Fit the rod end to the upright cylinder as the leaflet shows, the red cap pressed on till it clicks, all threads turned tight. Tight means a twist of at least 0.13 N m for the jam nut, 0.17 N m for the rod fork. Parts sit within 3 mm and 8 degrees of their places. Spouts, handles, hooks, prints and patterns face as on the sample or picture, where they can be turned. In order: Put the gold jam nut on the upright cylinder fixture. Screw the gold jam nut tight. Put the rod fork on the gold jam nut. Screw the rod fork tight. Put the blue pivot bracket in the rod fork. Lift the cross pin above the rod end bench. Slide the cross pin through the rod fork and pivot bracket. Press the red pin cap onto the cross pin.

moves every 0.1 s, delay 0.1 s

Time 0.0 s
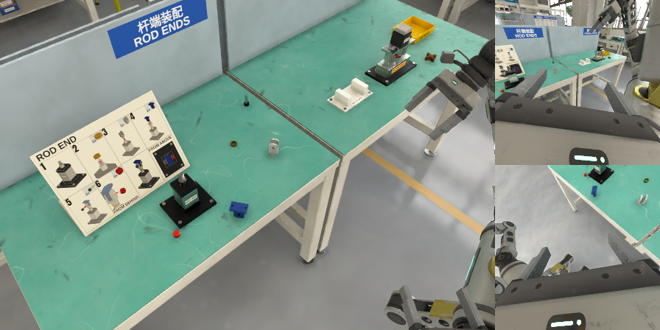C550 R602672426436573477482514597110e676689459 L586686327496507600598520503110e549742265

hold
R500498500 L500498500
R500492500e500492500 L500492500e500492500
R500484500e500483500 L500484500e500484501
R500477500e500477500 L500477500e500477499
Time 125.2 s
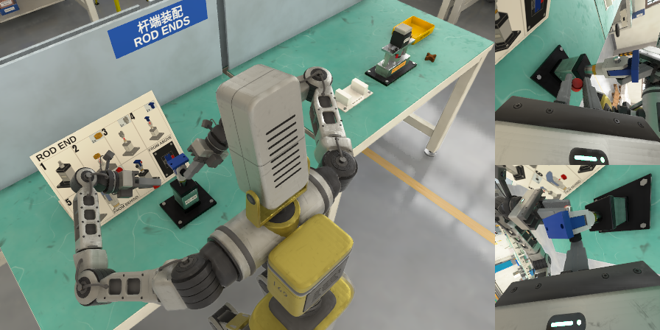C550 R452728431435571473556568547000e548687485 L427739437578552534561427470021e404731352

L495483517486501487500
L499484516486501487500
L504485515486501488500
L513486511487500488500
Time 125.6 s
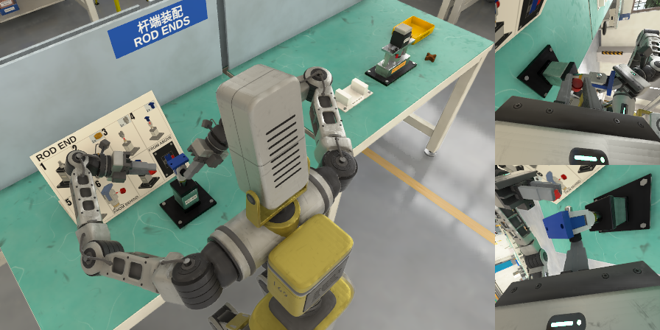C550 R452728431435571473556568547000e548687485 L425732444588542523546412486021e407724367

L522488507487500487500
L526493505487501487500
L526497505487501488500
L522500505490501490500
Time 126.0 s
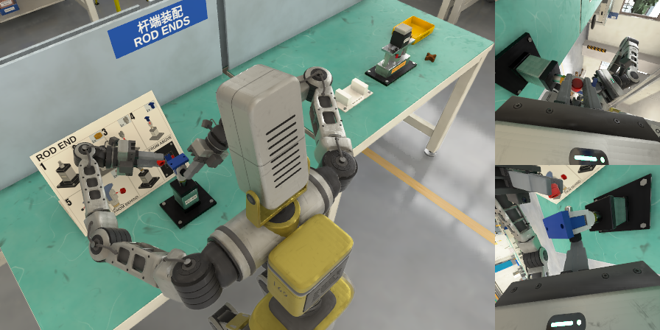C550 R452728431435571473556568547000e548687485 L433727448595529515529404504021e410724374

L515501504493500493500
L508502502
L502501500499500499500
hold
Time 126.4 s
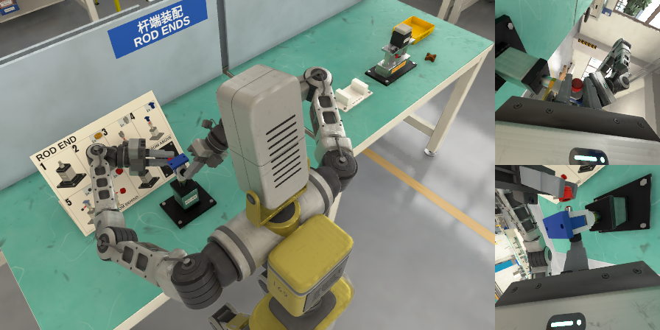C550 R452728431435571473556569547000e548687485 L441727449597520512518403515021e412727376

hold
L502499498
L503499496
L503500495
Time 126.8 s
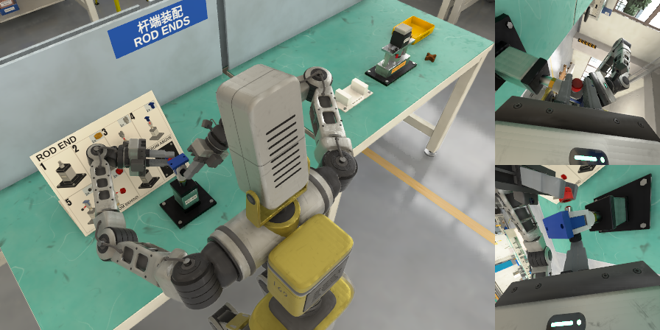C550 R452728431435571473556569547000e548687485 L441727448597520512518403515021e412728375

L503500495
R497500502501501500500 L504500496
R496500503 L504500496
R495499505501502501500 L504500495500501500500
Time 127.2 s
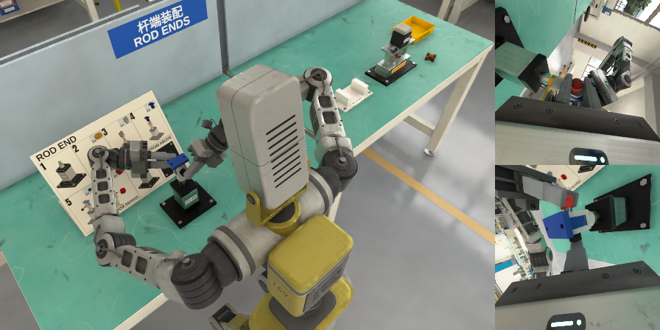C550 R452728431435571474556568547000e548687485 L442727447597520512518403515021e412729373

R494499507 L505500496
R493499509502502502500 L506501496499502499500
R492498510 L507501495499503499500
L509501494499504500500
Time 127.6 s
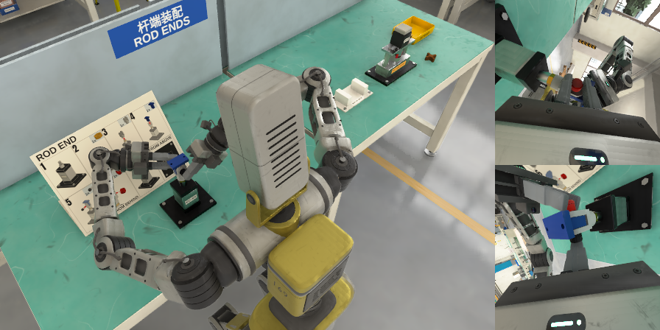C550 R451728430435571474556568547000e547687485 L443727446597520513518403515021e411730371

R493498511 L510501493
L510501493499504499500
hold
hold
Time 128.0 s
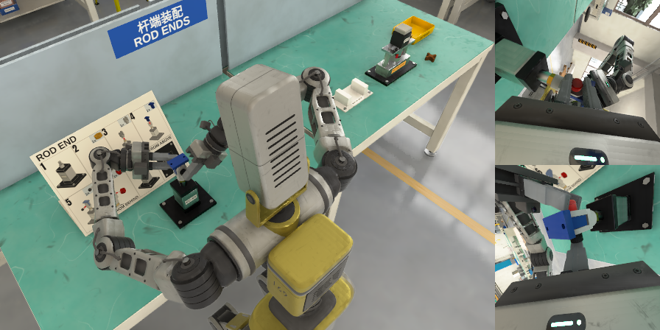C550 R451728430436572473556568547000e547687485 L444727445597520512518403515021e411730371

R496498509502503501500 L508500497500502500500
R500498505501502501500 L507500501500501500500
R502498503 L506500502
R504499500 L505500502
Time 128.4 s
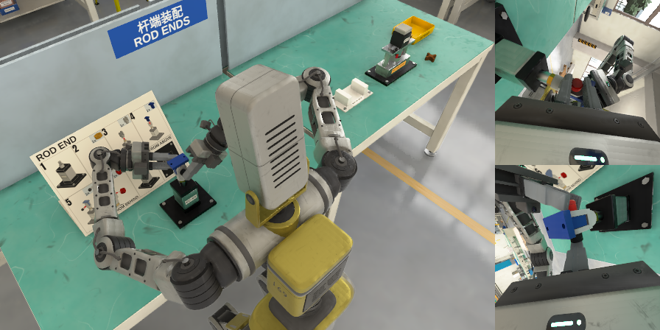C550 R451728430436572473556568547000e547687485 L444727446597520512518403515021e411730371

R504499499 L502500502
R503499499500500500500 L499500501
hold
L499500501
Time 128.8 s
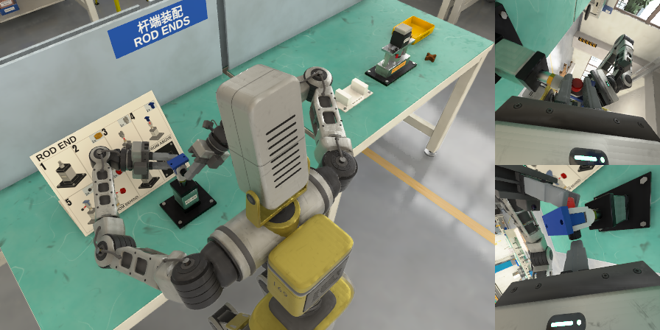C550 R452727430435571474556568547000e548687485 L444727446597520511518403515021e411730372

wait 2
L499500500500499500515
hold
L499500499
R501499500500500500540 L498500499
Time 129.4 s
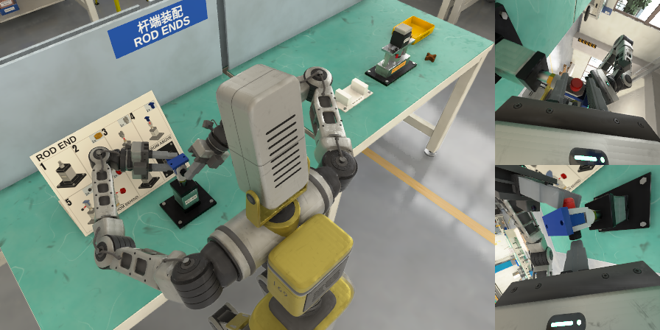C550 R452727430435571474556568547000e548687485 L443727446597520512518403515036e411730372

R508493501500500500540 L491498498
R517485502500500500540 L482496495500500500534
R525477503500500500539 L473493487
R530473503 L467490479
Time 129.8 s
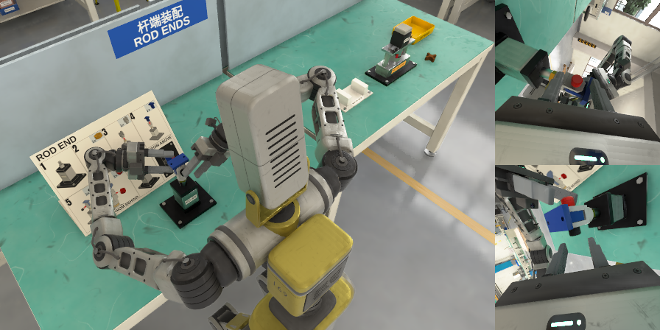C550 R456724431435571474556568547040e552686485 L439726444597520512518403515066e410728371

R529475502 L468490477
R524479502 L473492480
R518484502 L479494485
R512489501 L486496490
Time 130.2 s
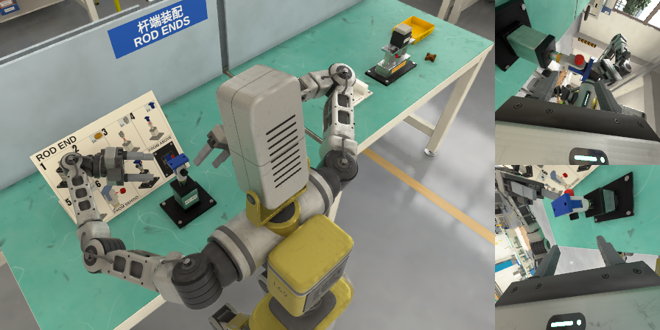C550 R468714432435571474556568547070e565683484 L426722436597520512518403515070e406724367

R506495500 L493498495
hold
L500500500
hold
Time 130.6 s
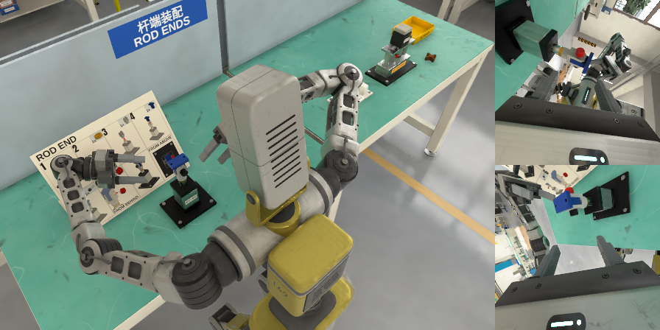C550 R471711432435571474556568547070e568683483 L422721433597520512518403515070e405723366

hold
R500500500
hold
hold
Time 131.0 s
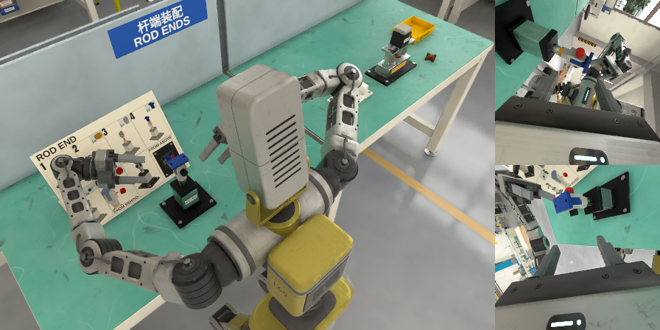C550 R471711432435571474556568547070e568683483 L422721433597520512518403515070e405723366

hold
hold
hold
hold
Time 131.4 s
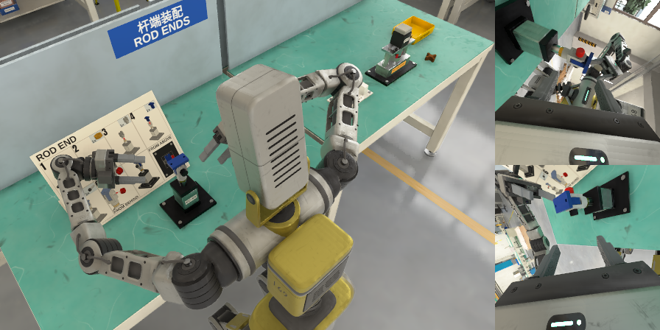C550 R471711432435571474556568547070e568683483 L422721433597520512518403515070e405723366

done
